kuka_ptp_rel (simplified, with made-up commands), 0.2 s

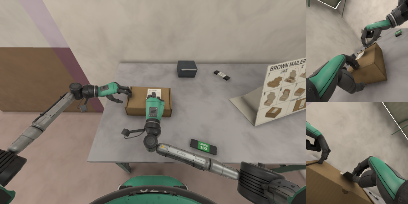R joints 25 21 -71 104 -70 -76 90, 481 2 891, 85 -9 -53, 52 -4 85, 0, tips 15 42 123, 24 52 125, 7 53 125, -10 43 56, -22 42 51. L joints 31 41 -31 76 119 -60 -86, 525 152 847, 17 -55 -82, -23 78 -58, 51, tips 15 -14 124, 24 -79 125, 7 -81 125, -10 -40 66, -21 -39 59. Torso joints 272. Base. Head 0 46. Camera 120 0 1320, 63 0 -78, 0 -100 0

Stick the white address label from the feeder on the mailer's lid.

R: PTP_REL {A1 0.04, A2 -0.07, A3 0.02, A4 -0.22, A5 -0.01, A6 0.08, A7 0.12}
L: GRIP(49.7)
